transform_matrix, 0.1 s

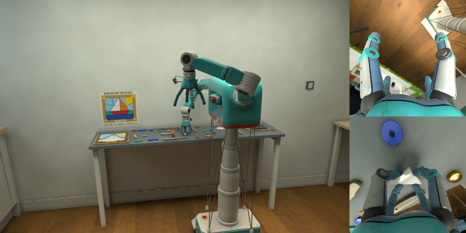R 244 -449 21, -2 -1 -100, -9 100 -1, 32, tips 0 -23 123, 22 0 123, 0 22 122, -24 0 122. L 389 428 485, 0 0 -100, 0 -100 0, 126, tips 0 73 123, 73 0 123, 0 -73 123, -73 0 123. Base. Camera 624 1595 738, -13 -96 -26, -99 14 -2
right matrix: -0.996 -0.090 -0.017 0.244 -0.090 0.996 -0.009 -0.449 0.018 -0.007 -1.000 0.021; gripper: 0.032; thumb: 0.000 -0.023 0.123; index: 0.022 0.000 0.123; middle: 0.000 0.022 0.122; ring: -0.024 0.000 0.122
left matrix: 1.000 0.000 -0.002 0.389 0.000 -1.000 0.000 0.428 -0.002 0.000 -1.000 0.485; gripper: 0.126; thumb: 0.000 0.073 0.123; index: 0.073 0.000 0.123; middle: 0.000 -0.073 0.123; ring: -0.073 0.000 0.123
base: 0.000 0.000 0.000

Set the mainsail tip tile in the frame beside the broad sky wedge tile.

right matrix: -0.997 -0.073 -0.018 0.247 -0.072 0.997 -0.009 -0.449 0.018 -0.007 -1.000 0.070; gripper: 0.017; thumb: 0.000 -0.013 0.119; index: 0.009 0.000 0.116; middle: 0.000 0.010 0.117; ring: -0.010 0.000 0.117
left matrix: 1.000 0.000 -0.001 0.389 0.000 -1.000 -0.001 0.428 -0.001 0.001 -1.000 0.485
